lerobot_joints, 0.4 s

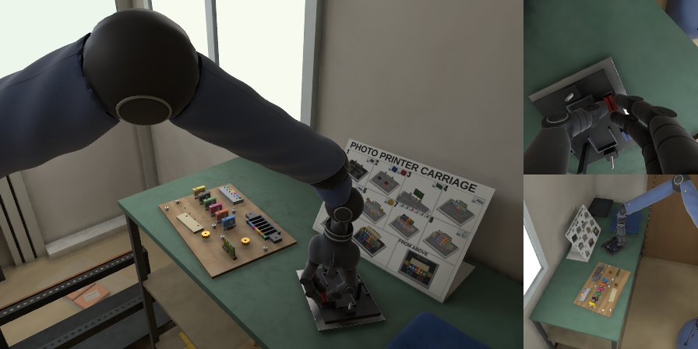R joints 52 138 -107 89 -41 33 4, -138 -1009 48, 11 2 -99, 69 71 9, 4, tips 0 -15 176, 15 14 178, -15 10 177. Torso joints 625. Base. Camera -692 -567 736, 79 -39 -47, -45 -89 -1
{"j1.pos": 52.3, "j2.pos": 138.0, "j3.pos": -107.3, "j4.pos": 88.5, "j5.pos": -41.2, "j6.pos": 32.5, "j7.pos": 4.2, "grip.pos": 3, "thumb_x.pos": 0.0, "thumb_y.pos": -15.1, "thumb_z.pos": 176.3, "index_x.pos": 15.2, "index_y.pos": 13.6, "index_z.pos": 178.3, "middle_x.pos": -15.2, "middle_y.pos": 9.6, "middle_z.pos": 177.0, "t1.pos": 625.3, "forward.pos": 0.0, "left.pos": 0.0, "turn_left.pos": 0.0}

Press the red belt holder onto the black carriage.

{"j1.pos": 52.3, "j2.pos": 138.0, "j3.pos": -107.3, "j4.pos": 88.6, "j5.pos": -41.2, "j6.pos": 32.4, "j7.pos": 4.2, "grip.pos": 10, "thumb_x.pos": 0.0, "thumb_y.pos": -21.1, "thumb_z.pos": 177.0, "index_x.pos": 15.2, "index_y.pos": 19.3, "index_z.pos": 178.6, "middle_x.pos": -15.2, "middle_y.pos": 15.6, "middle_z.pos": 177.8, "t1.pos": 625.2, "forward.pos": 0.0, "left.pos": 0.0, "turn_left.pos": 0.0}
